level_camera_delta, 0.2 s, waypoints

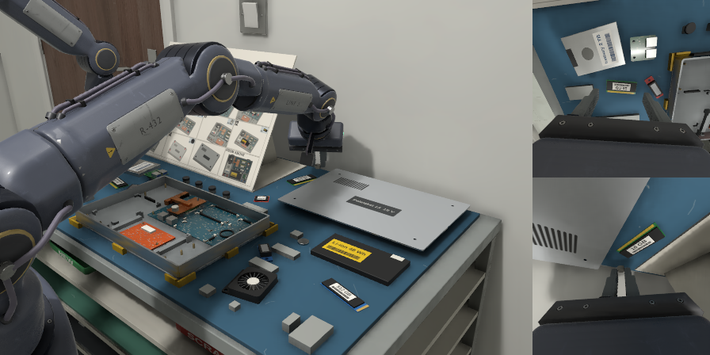R 110 390 1022, 12 79 60, -98 1 19, 12. L -342 371 992, 0 100 0, 62 0 -78, 80. Base. Camera 431, -1 39 92, 100 2 0

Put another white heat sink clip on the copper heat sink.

R495467487500495500497 L500501500 B500500500
